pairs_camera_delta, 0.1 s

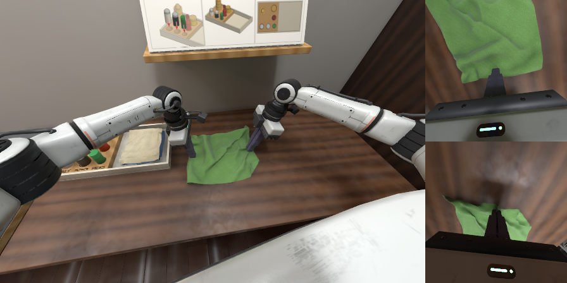R 153 25 629, -25 66 70, 15 75 -65, 2. L -80 51 609, 16 63 76, -2 77 -64, 0. Base. Head -19 49. Camera 1305, 0 -66 -75

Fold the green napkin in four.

R: position x=+1 y=+3 z=+4 rotation rx=-0.2 ry=+0.2 rz=-0.1 grip=-1 | L: position x=-1 y=+4 z=+4 rotation rx=-0.1 ry=-0.1 rz=+0.0 | base forward=+0 left=+0 turn_left=+0.0 | head pan=+0.1 tilt=+0.0
